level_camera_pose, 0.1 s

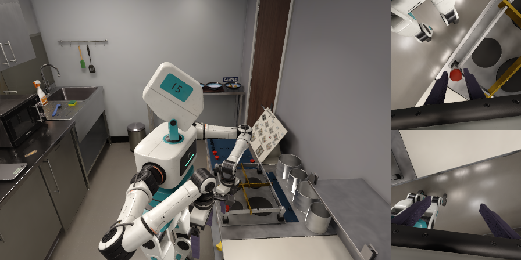R 22 736 565, 0 100 0, -35 0 -94, 128. L 154 937 895, 0 100 0, 68 0 73, 41. Base. Camera 1046, 0 47 88, 100 1 0
R506684391500600500465500406128 L538734474500600500568500573041 B500500500

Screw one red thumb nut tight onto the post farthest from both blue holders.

L538734474500600500530500595041
